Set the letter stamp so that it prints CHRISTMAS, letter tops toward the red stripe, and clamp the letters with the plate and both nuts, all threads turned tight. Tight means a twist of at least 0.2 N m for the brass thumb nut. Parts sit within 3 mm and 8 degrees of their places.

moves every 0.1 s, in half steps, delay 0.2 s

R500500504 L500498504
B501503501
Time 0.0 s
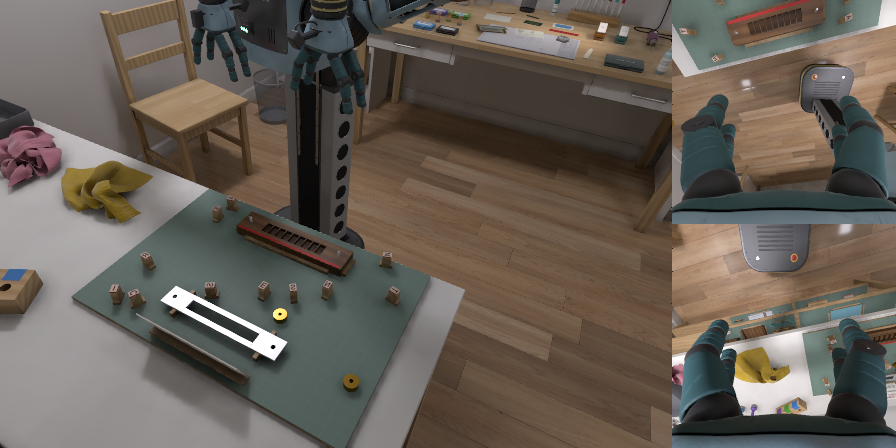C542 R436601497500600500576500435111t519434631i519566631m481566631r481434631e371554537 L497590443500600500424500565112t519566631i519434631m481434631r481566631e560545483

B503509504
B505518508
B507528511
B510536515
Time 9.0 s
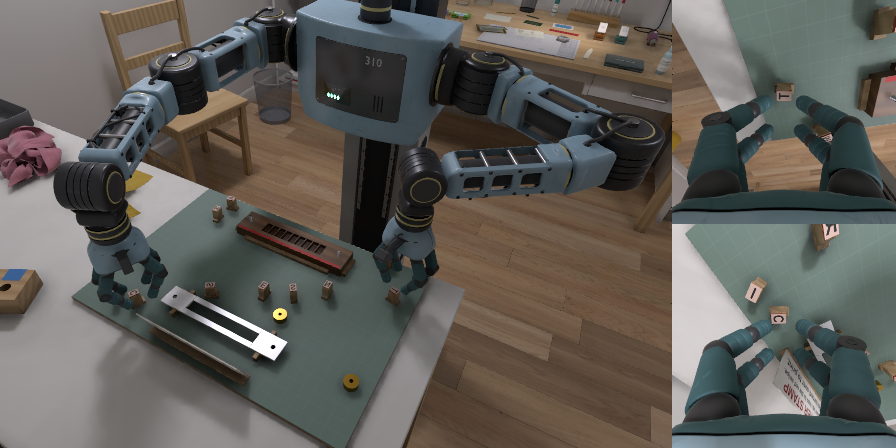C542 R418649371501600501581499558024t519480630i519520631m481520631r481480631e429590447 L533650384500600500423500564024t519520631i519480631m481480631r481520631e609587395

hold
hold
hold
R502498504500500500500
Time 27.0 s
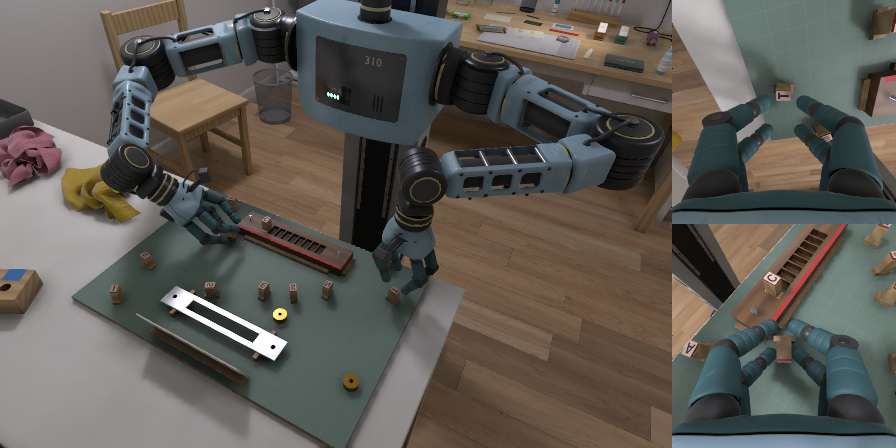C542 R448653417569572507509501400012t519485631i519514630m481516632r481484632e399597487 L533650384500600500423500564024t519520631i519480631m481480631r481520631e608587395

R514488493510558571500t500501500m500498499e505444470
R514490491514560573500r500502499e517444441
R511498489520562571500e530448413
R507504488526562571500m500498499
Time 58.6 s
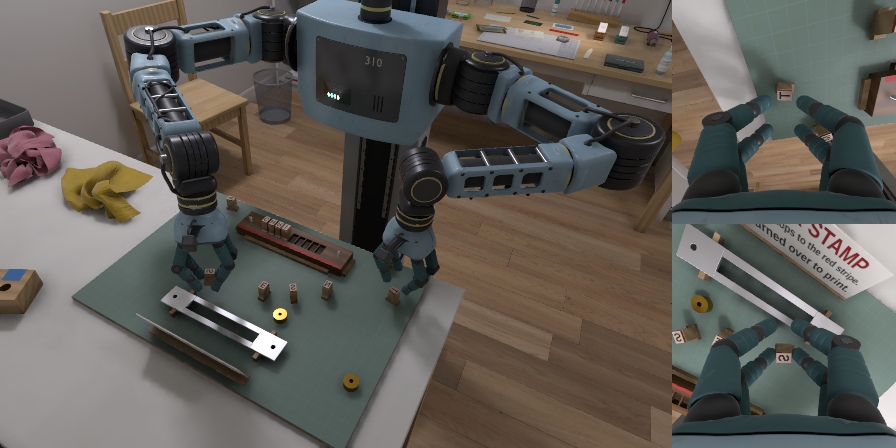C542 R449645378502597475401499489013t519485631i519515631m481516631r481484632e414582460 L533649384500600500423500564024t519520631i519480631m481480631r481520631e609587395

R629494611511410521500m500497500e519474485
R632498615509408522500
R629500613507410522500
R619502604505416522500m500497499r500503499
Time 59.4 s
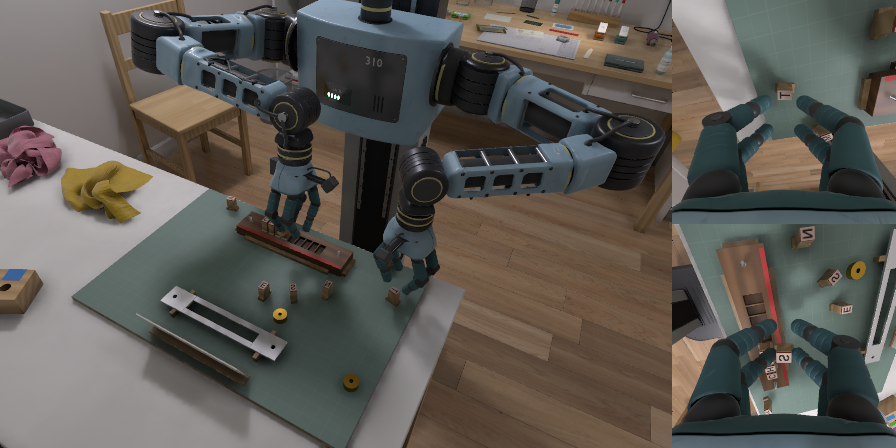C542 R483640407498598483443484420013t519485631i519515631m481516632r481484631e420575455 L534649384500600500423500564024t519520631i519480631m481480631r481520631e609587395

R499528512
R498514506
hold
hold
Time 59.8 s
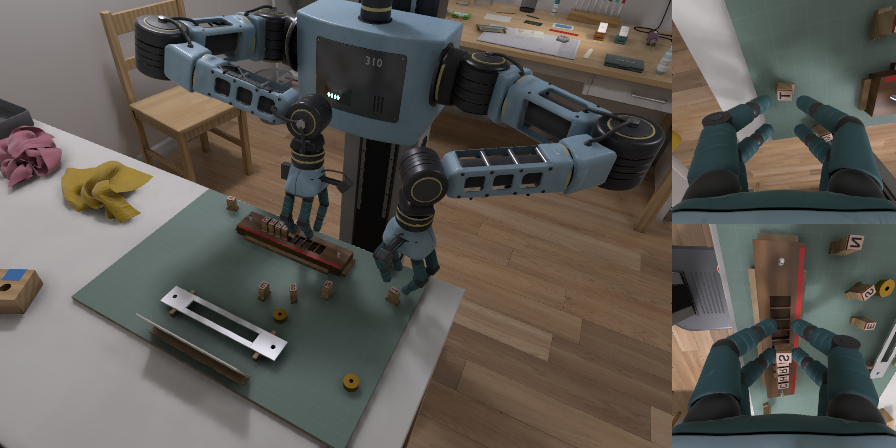C542 R488647413497598482456483412013t519485631i519515631m481516631r481484631e422576453 L533649384500600500423500564024t519520631i519480631m481480631r481520631e609587395

Rm500496498
hold
R498502504
R494508506502500500500
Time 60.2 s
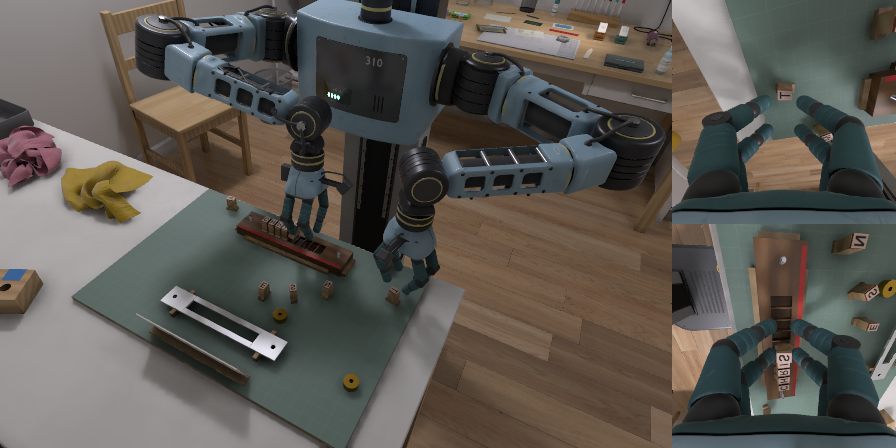C542 R488647413497598482456483412013t519485631i519515631m481516631r481485631e422576453 L534649384500600500423500564024t519520631i519480631m481480631r481520631e609587395

R492512508r500504498
R494512506
R498510504m500496499
R502506502
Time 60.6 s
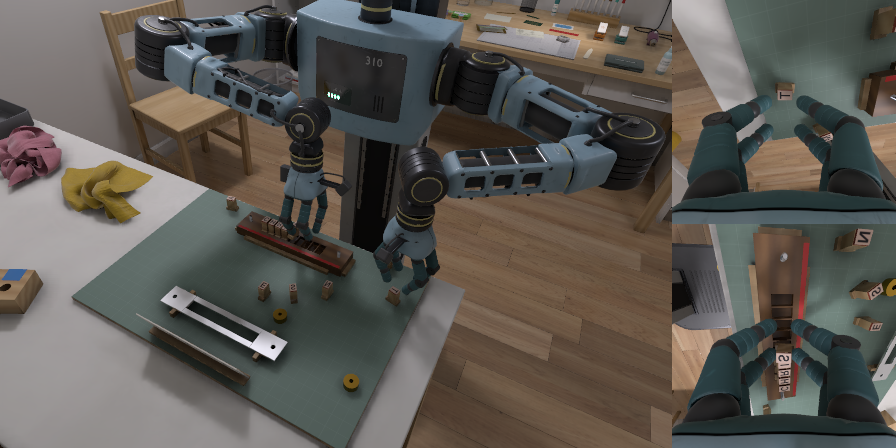C542 R487648413497599483456483412013t519485631i519515631m481515631r481485631e421577454 L534649384500600500423500564024t519520631i519480631m481480631r481520631e609587395

R502504502498500498500 L500506502
R502502506496500494500r500504499 L500518502
R496500508497498484500 L498528502
R492500506499498474500 L498532502
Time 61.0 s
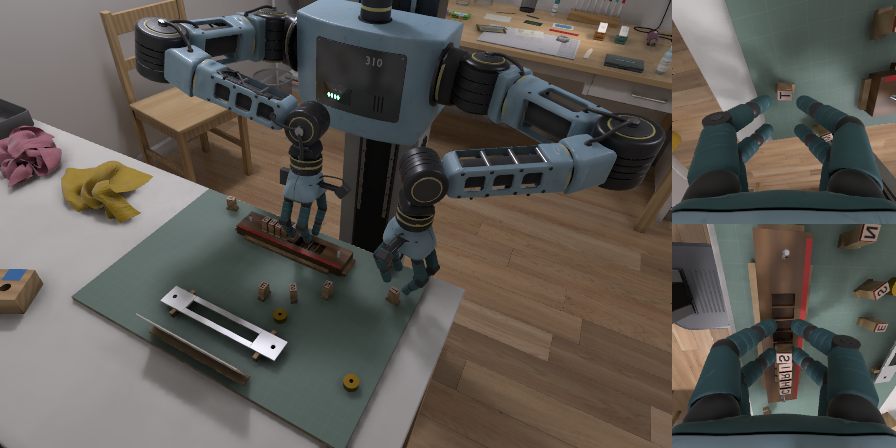C542 R487650413497599483456484412013t519485631i519515631m481516631r481485631e421577453 L534650384500600500423500564024t519520631i519480631m481480631r481520631e609587395

R486500501504500468500 L498528502t500496500i500505500m500505500r500495500
R486502497510500466500m500495499
R486504497511500471500 L500510502t500496500
R490506498511500479500 Lt500497499i500505498m500505498r500495498
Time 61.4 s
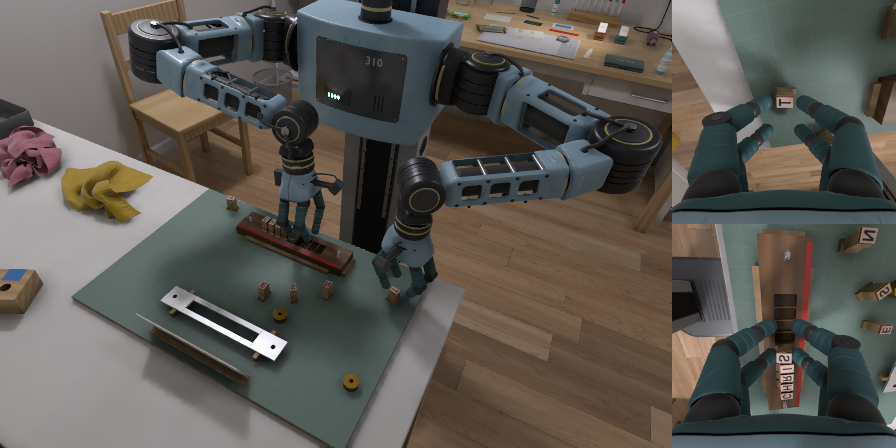C542 R487650414506598482456487411013t519485631i519515631m481516631r481485631e416580458 L533654384500600500423500564024t519520631i519480631m481480631r481520631e608588395

R494506500507500486500t500494500i500506500m500502499r500498499 Lt500493498i500512496m500512496r500488496
Rm500503499r500497499 Lt500490497i500516494m500515494r500485494
R498500502m500504499r500496499 L500492502t500491497i500514494
R500496502m500504500r500496500 L500482504i500512496m500506498r500494498
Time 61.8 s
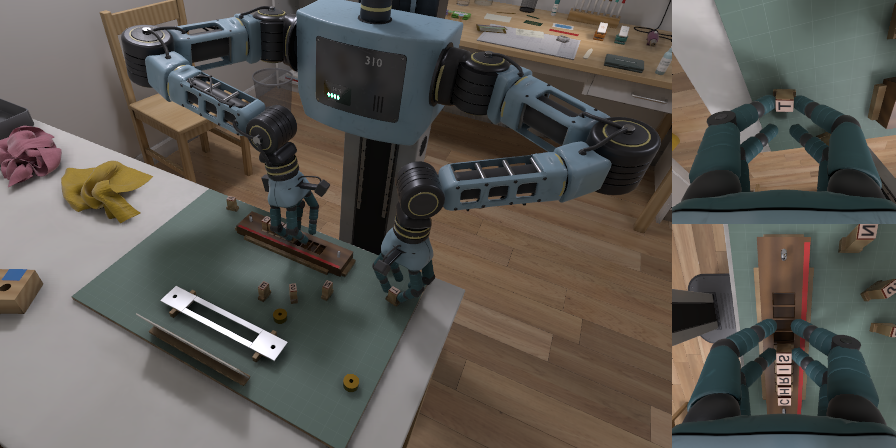C542 R485651413522597489454500411015t519484631i519516631m481516631r481484631e411584463 L533656384500600500423500564015t519516630i519485631m481487630r481513630e608589395

R500488502r500497501 L498462504500502500500t500495498i500509497m500501500r500499500
R500478502 L496440506500504500500t500496499i500506498m500499501r500501501
R494468508500492502500i500499500r500500501 L481428513496518500500t500498499i500505498m500497501r500503501e488472493
R481462513502478502500 L460428530492540500500t500498500i500504499m500496501r500504501
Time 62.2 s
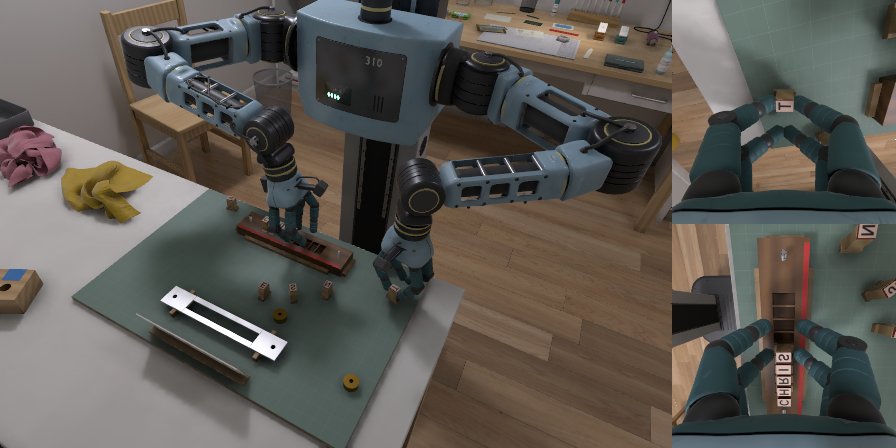C542 R485651413523597489454501411025t519479631i519521631m481519630r481480630e411584463 L533654384500600500423500564013t519515630i519486631m481494628r481506628e608588395

R459466526502450506500e483484525 L429444549486568501500t500499500i500503499m500496501r500504501
R432478541501418512500e474486539 L403464567482594505500i500502499
R411490556501390516500e467490550 L384482580480612509500m500498501r500502501
R399496565499372518500e465494560 L375494588481624513500r500502501
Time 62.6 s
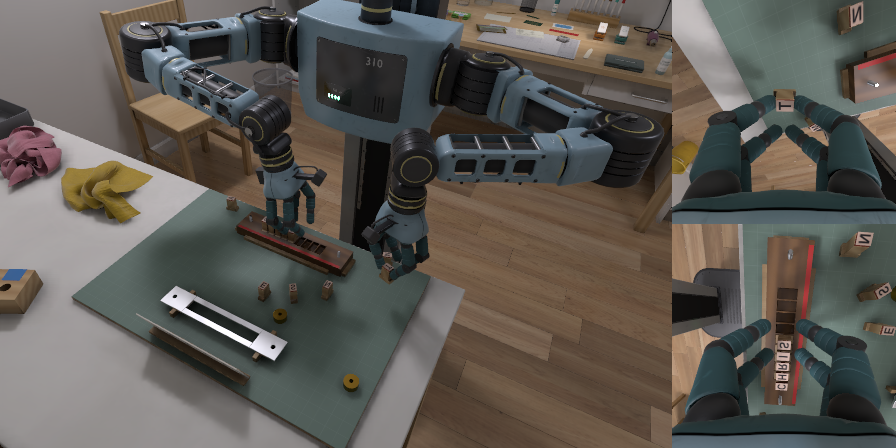C542 R484646414522597491461501408025t519479631i519520631m481520631r481480631e409582465 L530644387500600497432502573015t519516631i519485631m481491629r481509629e604584393

R392498571497362520500t500501500 L375498588483624517500i500503499r500501500
R388498573493358520500 L380502584487620521500t500498499
R390506573491358518500 L396514573491602520500
R392516573489362515500e467508602 L421530556495576516500r500499500
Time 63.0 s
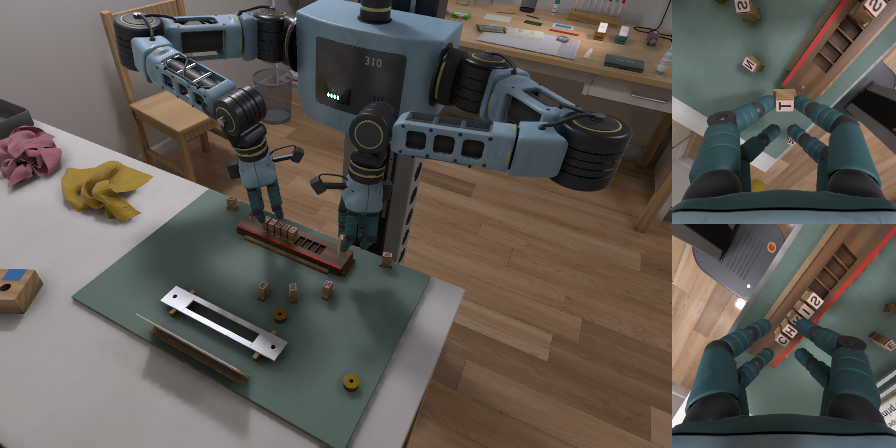C542 R467644424514599503528499404024t519479631i519520631m481520631r481480631e404581475 L508640400489599488495511599015t519516631i519485631m481488630r481512630e588582386

R407524563489380513500e471510603 L446542537497548512500t500497499i500505499m500502499r500498500
R427528550490406509500 L471544521500526508500t500495499i500507498m500504498r500496499
R454524534494438508500 L485536511
R477516519
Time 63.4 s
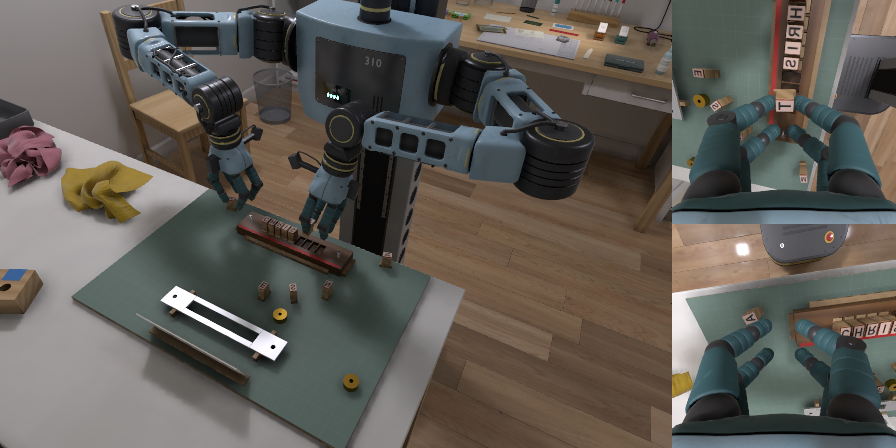C542 R449646435503600503587498450023t519480631i519520631m481520631r481480631e398582491 L494644410476597493540517590015t519516631i519485631m481488630r481511630e577584384

Lt500497499i500506498m500500501r500499500
R498502504500496502500 Lt500498499i500504499m500498501r500502501
Li500503499m500497501r500503501
R502500502 Lt500499500m500497501r500503501
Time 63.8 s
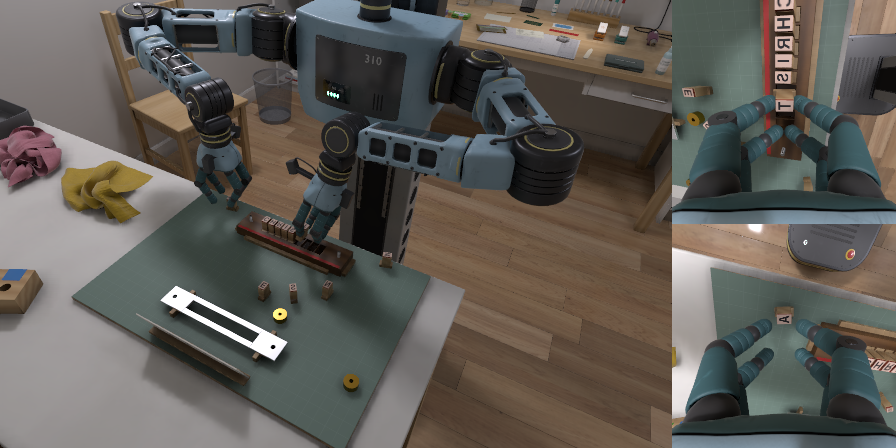C542 R443649439500600500597500475023t519480631i519520631m481520631r481480631e396584498 L491649411474596494544517588014t519515631i519485631m481492629r481508629e575587383

Li500502500r500503501
Lm500498501
L504500500
R504500498 L504500498i500502499r500502500
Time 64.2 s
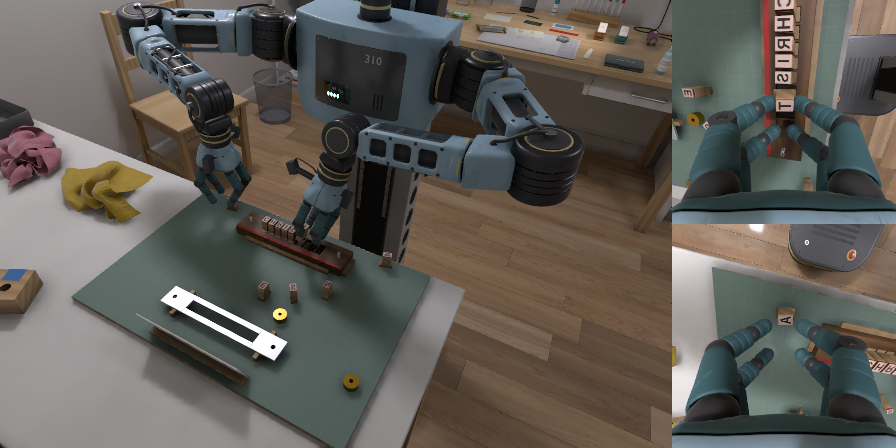C542 R443649439500600500597500475023t519480631i519520631m481520631r481480631e396584499 L491649411474596494544517588015t519516631i519485631m481489630r481511630e575587383

Lm500499500
hold
Lm500499500
R502498502
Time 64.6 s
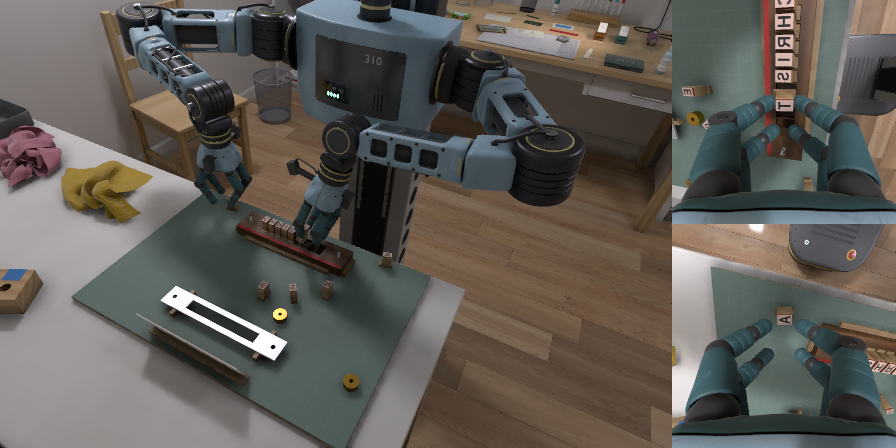C542 R443649439500600500597500475023t519480631i519520631m481520631r481480631e396584498 L492649411474596494544517588016t519516631i519485632m481488631r481513630e576587383

hold
Lr500499500
L496502504
L492506506i500503499m500501500
L492510506502500500500
L496510504i500502499
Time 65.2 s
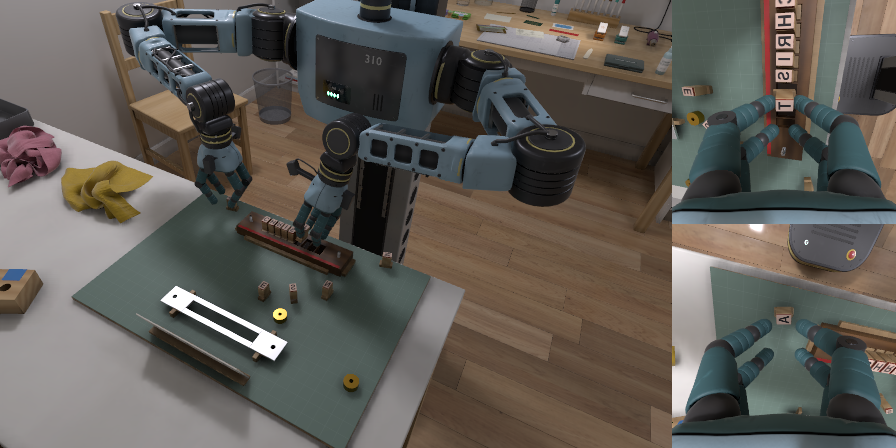C542 R443649439500600500597500475023t519480631i519520631m481520631r481480631e396584498 L492649411474596494544517588016t519516631i519484631m481487631r481513630e575587383

L502508500m500499500
L506504500500500500500r500501500
L506502502496500496500
L502500506495498490500i500502500
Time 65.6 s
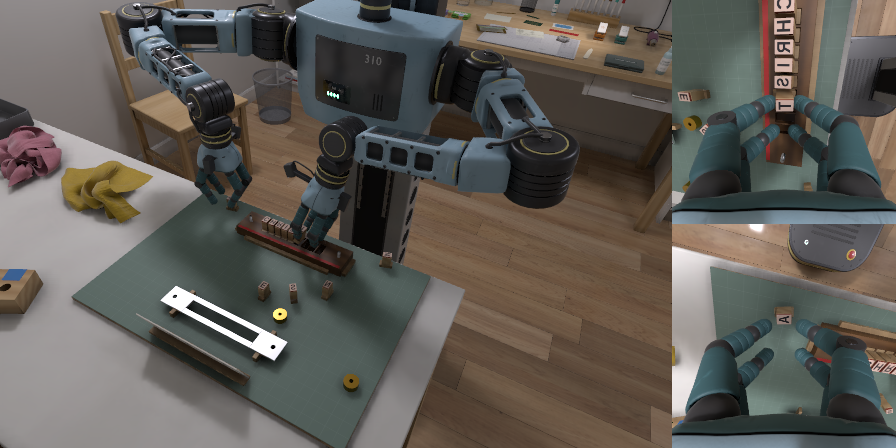C542 R443649439500600500597500475023t519480631i519520631m481520631r481480631e396584498 L490650411474596495544516588016t519516631i519484631m481487630r481513630e574588383

L496500506497498478500m500501500r500499500
L492500504501498470500t500498499i500504499m500502500
L490502500508500466500r500498500
L490502498512500469500m500501500r500499500
